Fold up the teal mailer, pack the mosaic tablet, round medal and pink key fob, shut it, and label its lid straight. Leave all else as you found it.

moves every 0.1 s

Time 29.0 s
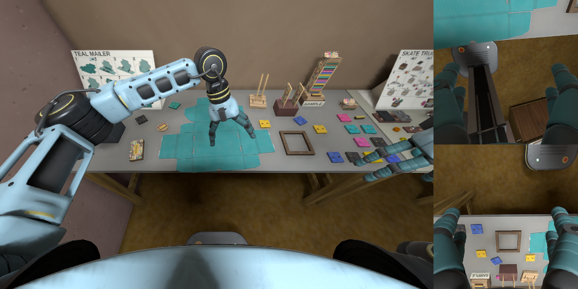C555 R601578288500600500400500501112t519434631i519566631m481566631r481434631e611517212 L514594326535591478594465503112t519566631i519434631m481434631r481566631e427557306 E500554

L553463473468486448500e476513493
L550447486464478445500e473514491
L541433507460468443500e471517489
L526428535456457445500e471518488
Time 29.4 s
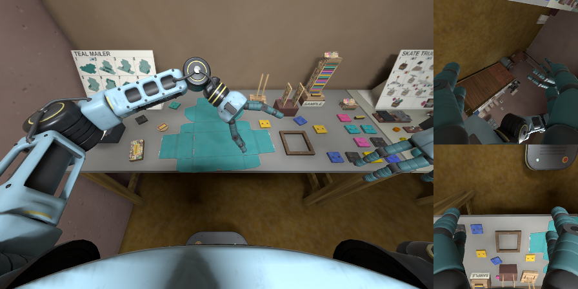C555 R601578288500600500400500501112t519434631i519566631m481566631r481434631e611517212 L531578321582545465557429541112t519566631i519434631m481434631r481566631e420561304 E500554

L506435566451447450500e469520485
L482455594447439457500e468518483
L456487613443432467500e467516481
L432527617439429479500
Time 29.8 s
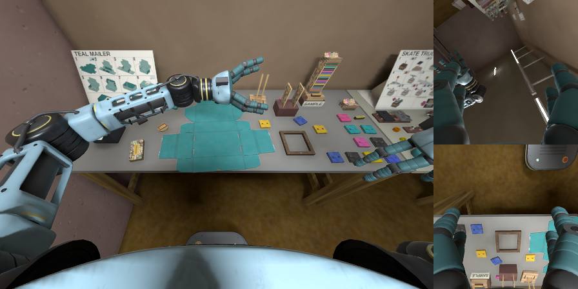C555 R601578288500600500400500501112t519434631i519566631m481566631r481434631e611517212 L528562350599496515484457589112t519566631i519434631m481434631r481566631e411565299 E500554

L412569606434430491500e469516478
L401594582433434500500e473512480
L402595555435440506500e480506485
L410581529440448509500e486497491
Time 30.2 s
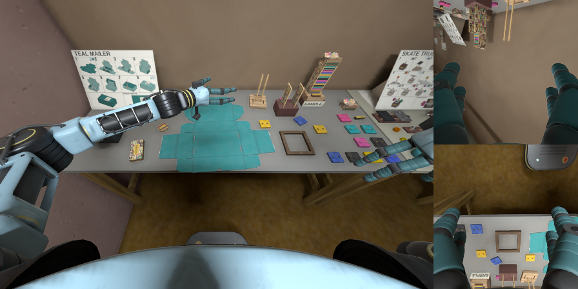C555 R601578288500600500400500501112t519434631i519566631m481566631r481434631e611517212 L499588378567526570426516565112t519566631i519434631m481434631r481566631e402569293 E500554

L421561508446456512500e492493496
L432546490451464513500e495489499
L442534477456471514500e497487501
L451525468460478513500e499489502
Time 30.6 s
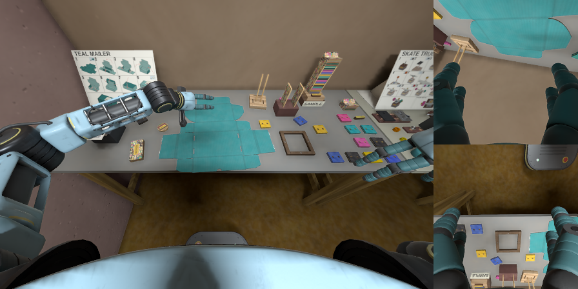C555 R601578288500600500400500501112t519434631i519566631m481566631r481434631e611517212 L477604376534568565406527520112t519566631i519434631m481434631r481566631e399566292 E500554

L460517464465483512500
L468510464470488511500
L476506468476492509500
L483503476483495506500
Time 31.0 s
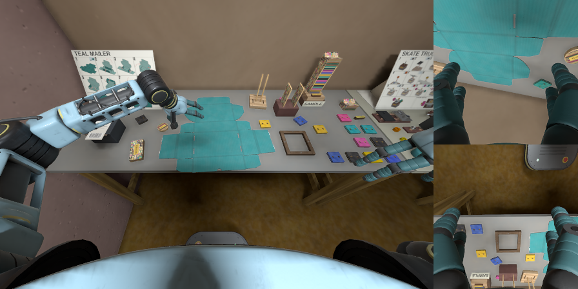C555 R601578288500600500400500501112t519434631i519566631m481566631r481434631e611517212 L467608365518588544402520501112t519566631i519434631m481434631r481566631e398563292 E500554

L490501484489497504500
hold
hold
hold
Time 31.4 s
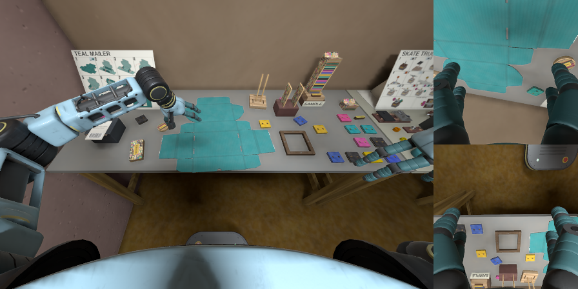C555 R601578288500600500400500501112t519434631i519566631m481566631r481434631e611517212 L465608363515591538401517497112t519566631i519434631m481434631r481566631e398563292 E500554

hold
hold
hold
L499499499
L499499498
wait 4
R494502502501498503500
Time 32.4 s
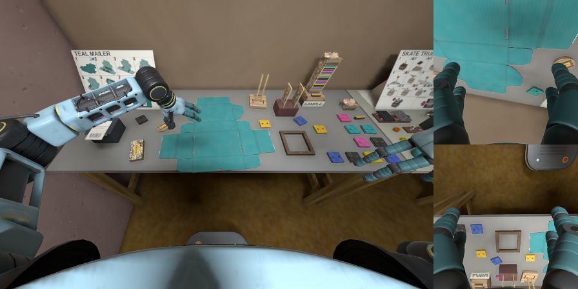C555 R601578288500600500400500501112t519434631i519566631m481566631r481434631e611517212 L465608362515591538401517497112t519566631i519434631m481434631r481566631e398562292 E500554

R480507511504493511500e507506508
R458514526510485523500e515513516 L499499499
R432517541517477537500e522522526
R408514556526474550500e529533535
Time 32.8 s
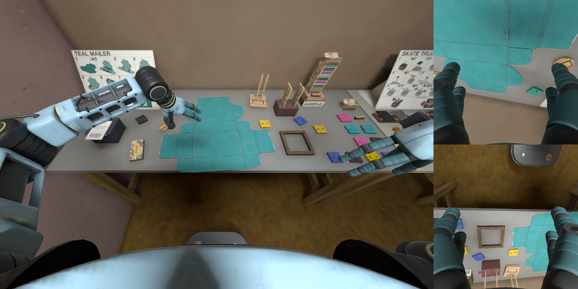C555 R591581295481598506402482488112t519434631i519566631m481566631r481434631e615520216 L465608362515591538401517497112t519566631i519434631m481434631r481566631e398562292 E500554

R393503567535476560500e532545544
R390489576541485565500e531556551
R402480582543499564500e526565554
R422483586538515557500e518572555
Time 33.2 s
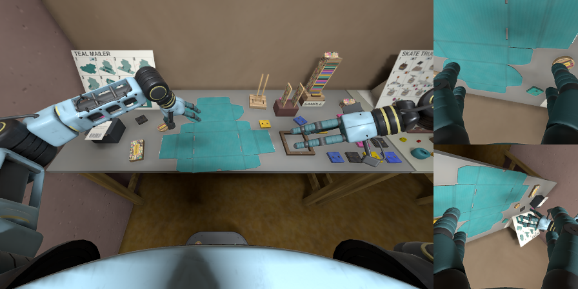C555 R557580317424559527436440453112t519434631i519566631m481566631r481434631e624536231 L465608362514591538401517497112t519566631i519434631m481434631r481566631e398562292 E500554

R445499584528529546500
R462523576514536532500
R472546561501536519500
R475561542492530508500
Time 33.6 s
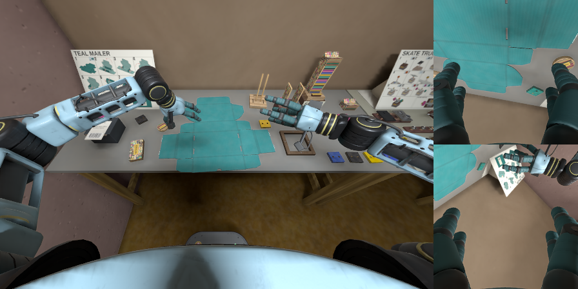C555 R542582342422516560450427454112t519434631i519566631m481566631r481434631e626558246 L465608362514591538401517497112t519566631i519434631m481434631r481566631e398562292 E500554

R477563524487523501500e486550529
R480552511488515497500e487537521
R486535502490508497500
R492519498494504497500
